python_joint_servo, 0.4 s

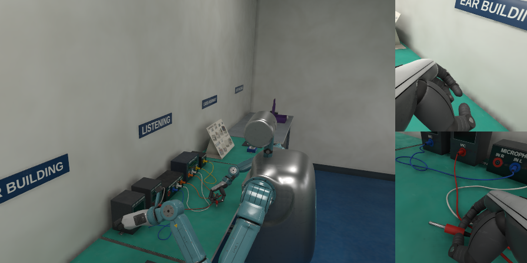R joints 5 78 -30 108 107 -29 -3, 378 -311 844, -20 52 -83, 97 23 -9, 2, tips 17 34 106, 19 58 108, 7 45 63. L joints 17 39 13 130 24 -80 93, 525 381 1091, 73 -42 -54, -50 -87 0, 7, tips 17 -31 106, 18 -63 108, 6 -44 74. Torso joints 315. Base. Camera -82 1181 1710, 35 -90 -26, -93 -37 1
right.servo_j([0.083, 1.369, -0.523, 1.884, 1.860, -0.506, -0.057])
right.gripper.move(0.002)
right.move_thumb(0.017, 0.034, 0.106)
right.move_index(0.019, 0.058, 0.108)
right.move_middle(0.007, 0.045, 0.063)
left.servo_j([0.295, 0.684, 0.229, 2.277, 0.417, -1.390, 1.615])
left.gripper.move(0.007)
left.move_thumb(0.017, -0.031, 0.106)
left.move_index(0.018, -0.063, 0.108)
left.move_middle(0.006, -0.044, 0.074)
torso.move(0.315)
base.move(0.000, 0.000, 0.000)

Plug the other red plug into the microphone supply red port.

right.servo_j([0.261, 1.280, -0.586, 1.986, 1.069, -0.650, 1.089])
right.gripper.move(0.000)
right.move_thumb(0.018, 0.046, 0.101)
right.move_index(0.020, 0.047, 0.102)
left.move_thumb(0.017, -0.032, 0.106)
left.move_index(0.017, -0.063, 0.108)
